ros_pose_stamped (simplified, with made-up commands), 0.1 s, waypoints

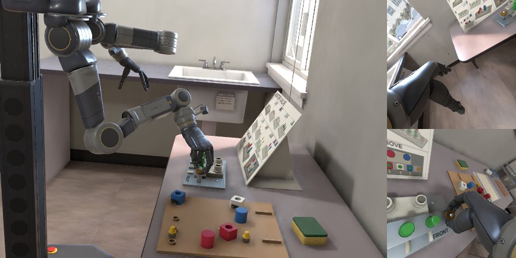R 495 -159 61, 1 0 -100, 60 -80 0, 19, tips 14 30 123, 24 61 124, 7 67 125, -10 43 56, -22 42 51. L 245 439 205, 0 0 -100, -100 0 0, 96, tips 15 12 123, 21 -106 124, 4 -106 125, -13 -107 122, -28 -104 102. Base. Camera 305 -1387 556, 12 95 -28, 99 -10 8
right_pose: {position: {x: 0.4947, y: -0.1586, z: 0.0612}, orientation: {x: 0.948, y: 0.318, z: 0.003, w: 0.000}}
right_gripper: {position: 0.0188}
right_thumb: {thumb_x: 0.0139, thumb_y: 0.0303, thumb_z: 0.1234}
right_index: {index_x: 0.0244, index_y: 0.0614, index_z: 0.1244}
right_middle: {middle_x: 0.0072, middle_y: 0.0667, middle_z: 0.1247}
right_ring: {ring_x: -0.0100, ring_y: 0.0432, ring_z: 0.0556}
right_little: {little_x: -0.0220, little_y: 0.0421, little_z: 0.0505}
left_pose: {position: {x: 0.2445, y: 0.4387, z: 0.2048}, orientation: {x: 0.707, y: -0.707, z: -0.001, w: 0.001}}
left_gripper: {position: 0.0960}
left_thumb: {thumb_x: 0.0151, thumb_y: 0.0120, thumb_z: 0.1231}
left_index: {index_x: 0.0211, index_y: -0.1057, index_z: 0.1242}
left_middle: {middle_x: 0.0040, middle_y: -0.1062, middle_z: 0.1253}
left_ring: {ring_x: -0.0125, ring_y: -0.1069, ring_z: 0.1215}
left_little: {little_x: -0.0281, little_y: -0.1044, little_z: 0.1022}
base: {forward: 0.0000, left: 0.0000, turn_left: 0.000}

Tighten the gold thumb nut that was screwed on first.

right_pose: {position: {x: 0.4929, y: -0.1616, z: 0.0627}, orientation: {x: 0.948, y: 0.319, z: -0.002, w: 0.000}}
right_gripper: {position: 0.0049}
right_thumb: {thumb_x: 0.0189, thumb_y: 0.0463, thumb_z: 0.1179}
right_index: {index_x: 0.0229, index_y: 0.0554, index_z: 0.1224}
right_middle: {middle_x: 0.0057, middle_y: 0.0577, middle_z: 0.1217}
right_ring: {ring_x: -0.0101, ring_y: 0.0434, ring_z: 0.0555}
right_little: {little_x: -0.0214, little_y: 0.0413, little_z: 0.0513}
left_pose: {position: {x: 0.2445, y: 0.4384, z: 0.2050}, orientation: {x: 0.707, y: -0.707, z: -0.001, w: 0.000}}
